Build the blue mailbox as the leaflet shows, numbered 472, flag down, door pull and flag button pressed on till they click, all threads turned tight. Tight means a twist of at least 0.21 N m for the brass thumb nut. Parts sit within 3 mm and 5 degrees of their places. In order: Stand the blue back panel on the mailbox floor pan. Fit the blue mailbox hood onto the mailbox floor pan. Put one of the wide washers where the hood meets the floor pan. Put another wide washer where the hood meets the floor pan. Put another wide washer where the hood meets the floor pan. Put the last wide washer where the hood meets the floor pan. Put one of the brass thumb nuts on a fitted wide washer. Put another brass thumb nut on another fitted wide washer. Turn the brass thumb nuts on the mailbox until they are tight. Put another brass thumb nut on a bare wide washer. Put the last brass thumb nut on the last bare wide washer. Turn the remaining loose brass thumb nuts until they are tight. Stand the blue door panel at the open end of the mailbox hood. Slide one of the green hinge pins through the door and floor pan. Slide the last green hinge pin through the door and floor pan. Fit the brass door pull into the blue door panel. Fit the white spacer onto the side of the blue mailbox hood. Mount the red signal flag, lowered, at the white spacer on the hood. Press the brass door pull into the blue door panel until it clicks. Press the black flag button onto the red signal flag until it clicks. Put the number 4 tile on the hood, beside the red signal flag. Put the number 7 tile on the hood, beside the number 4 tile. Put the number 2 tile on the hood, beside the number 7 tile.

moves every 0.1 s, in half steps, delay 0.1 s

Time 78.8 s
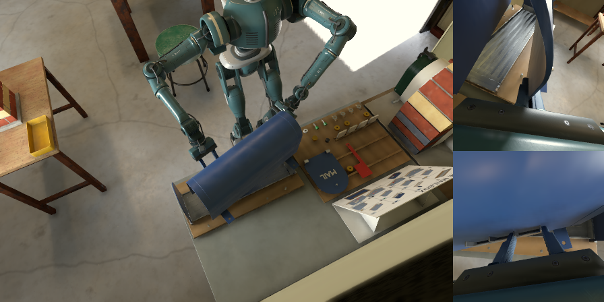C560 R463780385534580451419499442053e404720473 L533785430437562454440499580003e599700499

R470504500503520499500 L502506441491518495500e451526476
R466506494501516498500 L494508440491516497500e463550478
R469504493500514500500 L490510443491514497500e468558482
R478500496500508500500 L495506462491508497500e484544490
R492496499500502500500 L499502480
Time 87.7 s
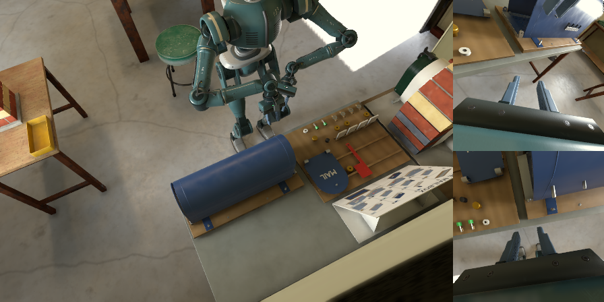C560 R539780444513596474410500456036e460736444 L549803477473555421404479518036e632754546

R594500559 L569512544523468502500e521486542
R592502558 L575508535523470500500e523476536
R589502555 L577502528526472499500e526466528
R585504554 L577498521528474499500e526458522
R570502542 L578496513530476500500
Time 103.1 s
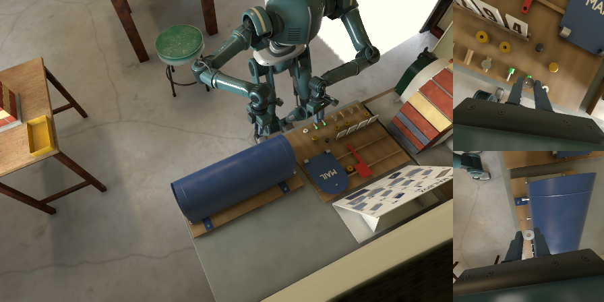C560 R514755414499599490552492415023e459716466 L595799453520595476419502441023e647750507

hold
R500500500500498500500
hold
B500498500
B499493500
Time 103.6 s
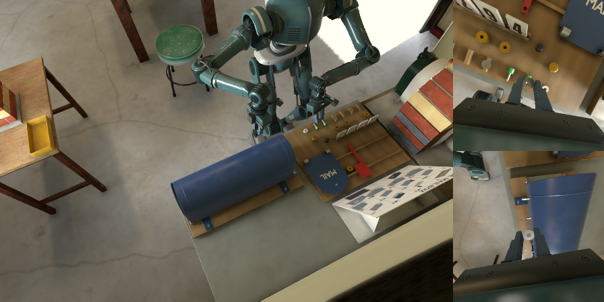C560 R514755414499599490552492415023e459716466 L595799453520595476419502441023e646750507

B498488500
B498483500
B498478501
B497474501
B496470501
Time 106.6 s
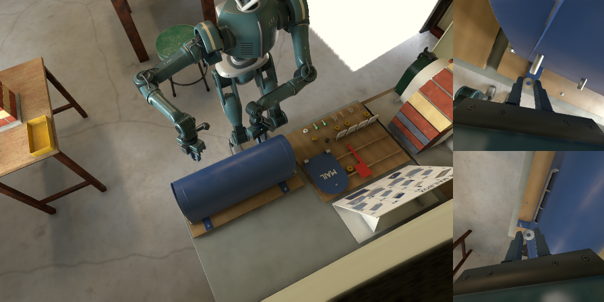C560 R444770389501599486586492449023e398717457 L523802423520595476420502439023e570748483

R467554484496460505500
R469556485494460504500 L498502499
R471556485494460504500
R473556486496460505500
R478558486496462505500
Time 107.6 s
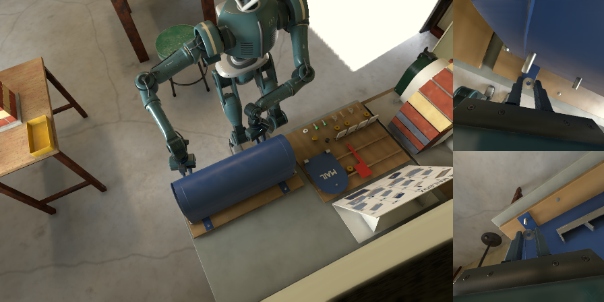C560 R431798382504598479599499515023e398721457 L522802422520595476420502440023e569748483

R497522497499486502500
R500512500499492502500
R500506500
hold
hold
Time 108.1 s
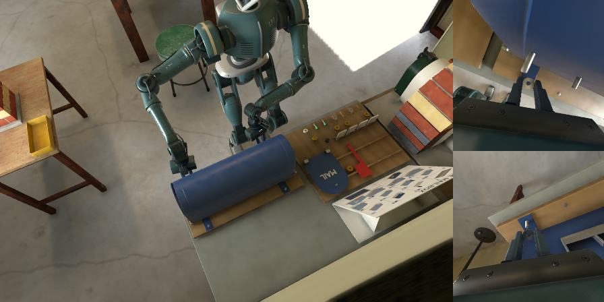C560 R431801381504598479598501522023e399722457 L522802422520595476420502440023e569748482

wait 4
R499508502 L503508499
R497518501 L503516499
R497522501 L501522498
R498520499 L499522497
R500518500 L500520500e500500500
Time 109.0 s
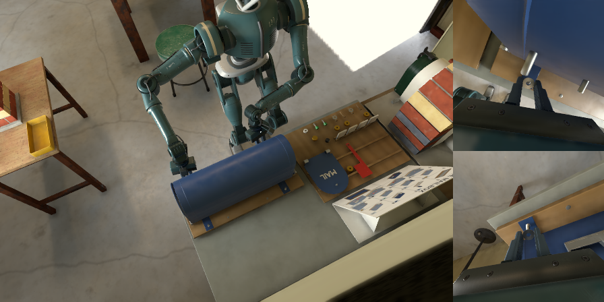C560 R431805382504598479598501522023e399724456 L522806422520595476420502440023e568750483

R502518501 L500518500
R500520500 L501518498
R500522500 L500522500
R500520500 L500518500
R500514500 L500514500
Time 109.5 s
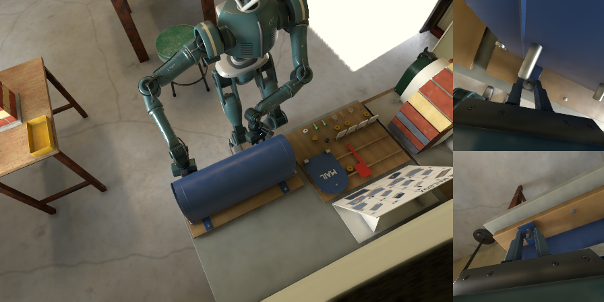C560 R431810382504598479598501522023e401726455 L522811422520595476420502440023e567751484

hold
hold
R500500500
hold
R500500500500500500510 L500500500500500500510
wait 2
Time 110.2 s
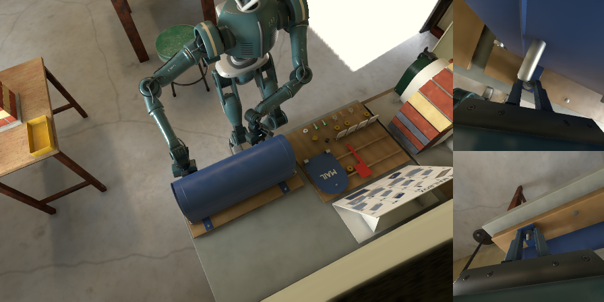C560 R431811382504598479598501522028e401726455 L522812422520595476420502440030e567751484

hold
R500496500 L500496500
R500478500 L500478500
R503458503500502500500 L501456503500502500500
R514440514501514496500 L506430513506514500500
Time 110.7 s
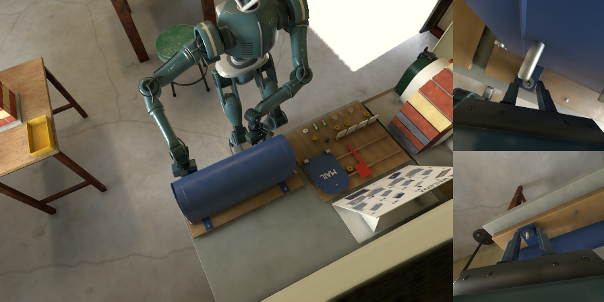C560 R431810382504598479598501522033e400725455 L522810422520595476420502440033e568751484

R530436528504528495500 L516416527511528498500
R548448543506536494500 L537424545514536497500
R562466552506538494503 L559446559516538497503e590482511
R570480555506538494500 L577470564515538499500e600490523
R574486554506538494500 L586488563515536499500e602494535
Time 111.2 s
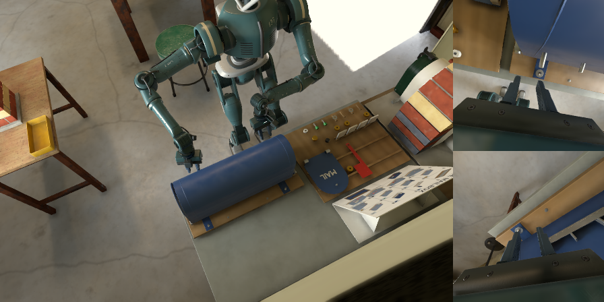C560 R440796390504598481600496498033e397721459 L529792431516597481408507461037e582745483

R577488553506538494500 L592498558515536499500
R577490551506538496500 L595502555515538501500
R578492549506538496500e520508475 L596506551515538501500
R579492547506538496500e526508469 L599510550513538500500
R581492548506538496500 L598510546512538502500
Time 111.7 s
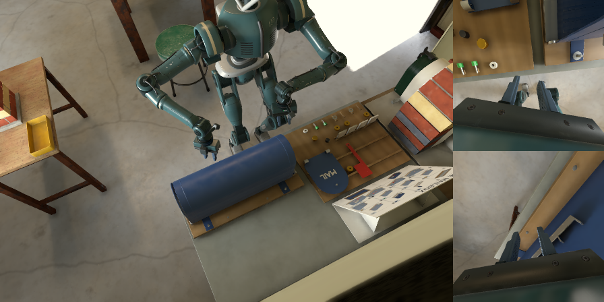C560 R462793405503599486592492461036e401722453 L555791447510599490400509498036e612743499

R581494548506538496500 L599510544512536502500
R581494546506538496500 L598512541512536502500
R582494544505538498500 L598514539511538504500
R584492543505538498500 L601516538511538506500
R584490543505538498500 L597522537509538505500e544478573
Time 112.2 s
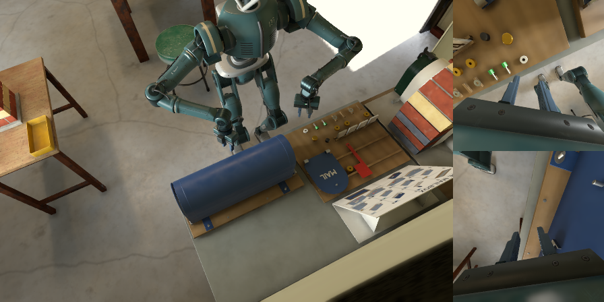C560 R484791418502599490573492432036e413729443 L581794459503600498406504533036e630739519

R584492543505538498500 L584544532509538505500e528488557
R585492541505538498500 L566560524509544505500
R586492539505538498500 L538546513505570504500
R586490539505538498500 L514516503499598502500
R586490539504540499500 L500500500497612503500
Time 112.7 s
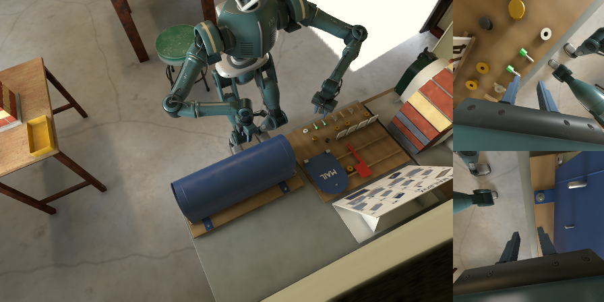C560 R506789429501600494545494411036e433735434 L598804466499600504432496574036e634738529

R586490537504540499500 L498498499499614504500
R589490536504538499500 L500500500499616504500
R590488534504538499500 L500500500497616503500e503482492
R592486535504538499500 L500500500497614503500
R592486533504538499500 L500500500499614504500
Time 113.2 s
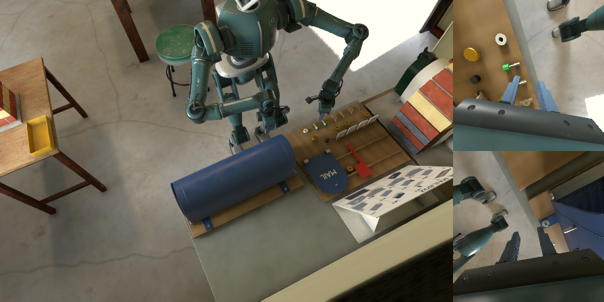C560 R530786438500600498511498401036e459740430 L598804465499600503529497596036e635734527

R593486531502538501500 L500500500499614504500
R596486530502538501500 L500500500499608504500
R598486529504538501500 L499500502497568501500
R593484525504542501500 L498500499497526501500
R558490516502568501500e554480511 L500500500500504500500
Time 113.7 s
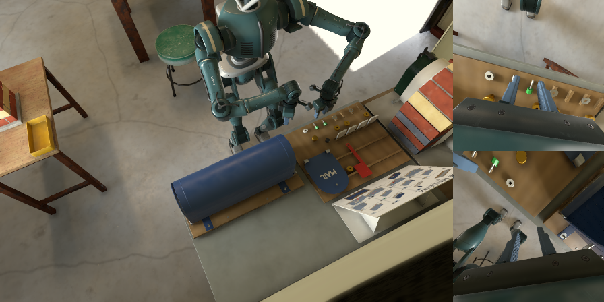C560 R552783446499600502480501402036e480740433 L598804466499600504589499545036e635733527

R521496506499596502500e519482500
R501500498497612503500
R500500500497608503500
R499502502499568502500
R498500499500526500500
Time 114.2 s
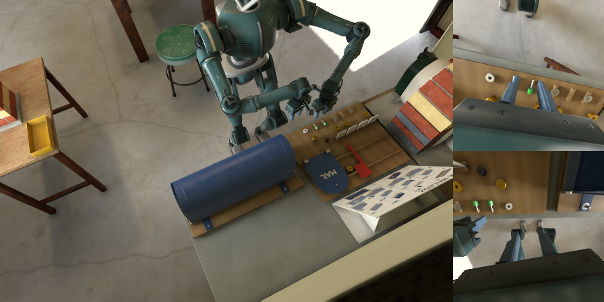C560 R560781448499600503415500448036e488738435 L598804466499600504590499543036e635733527

hold
hold
hold
B500502500
B501508500
B503514500
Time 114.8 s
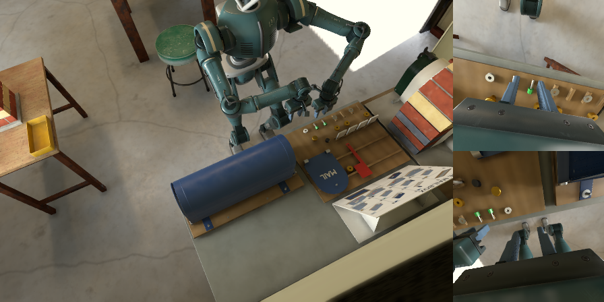C560 R560781448499600503409501458036e489739435 L598804466499600504590499543036e636733527

B504520500
B504525499
B505530499
B506533499
B506535500
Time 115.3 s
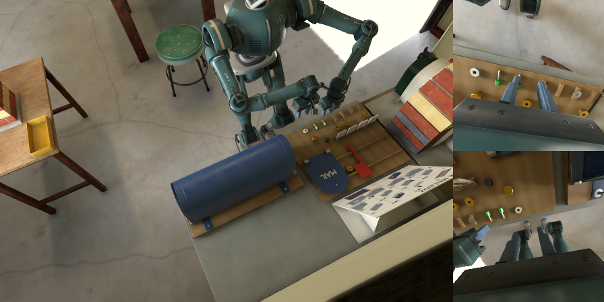C560 R572781451499600503409501458036e502739439 L610804469499600504590499543036e649733530

B506536500
B506536500
B506536499
B506534499
B506532499
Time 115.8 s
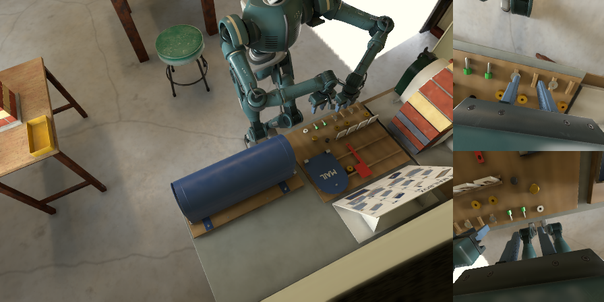C560 R591781456499600503409500458036e520739444 L629804474499600504590499543036e668733535

R500500500 B505528500
B504523500
B503518500
B502513500
B501507500
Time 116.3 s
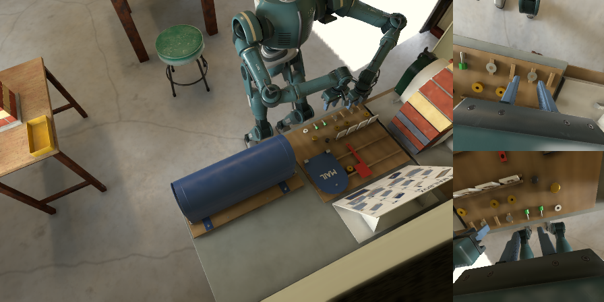C560 R604781460499600503409500458036e532739447 L641804477499600504590499543036e679733538

hold
hold
hold
hold
hold
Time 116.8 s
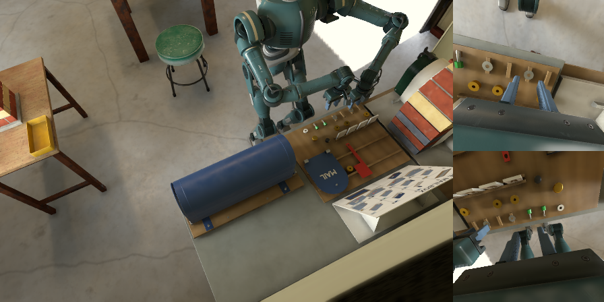C560 R604781460499600503409500458036e532739447 L642804477499600504590499543036e680733538

hold
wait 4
L500514500
L502530501
L501540503
L502540501
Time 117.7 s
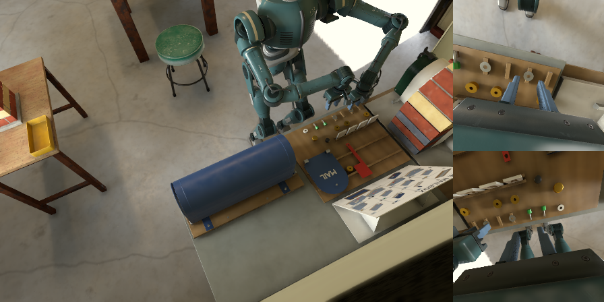C560 R604781460499600503409500458036e532739447 L643808477499600504590499543036e679735538

L500532500
L500522500
hold
L500504500
hold
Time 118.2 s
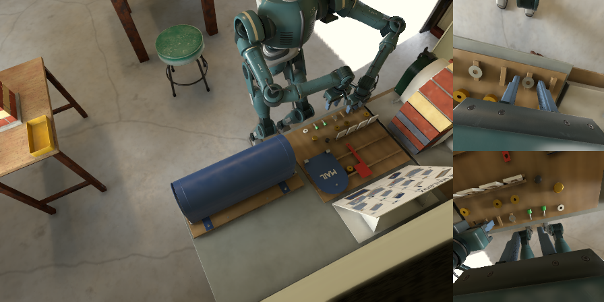C560 R604781460499600503409500458036e532739447 L643815478499600504590499543036e678737538

L500500500500500500484
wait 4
L500500500500500500496
hold
hold
R498536493 L500490500
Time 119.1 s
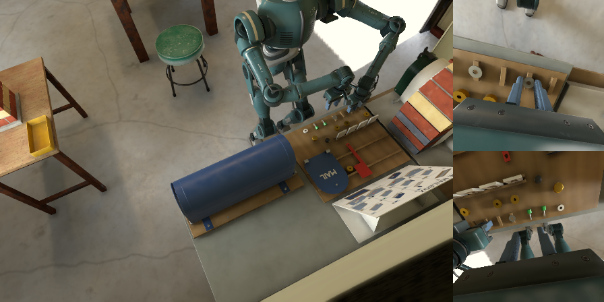C560 R604781460499600503409500458036e532739447 L643815478499600504590499543023e678737538

R498574489 L502478501
R502592494 L511448504
R514586509 L520420509
R533570527 L525406513
R545550533 L527404514
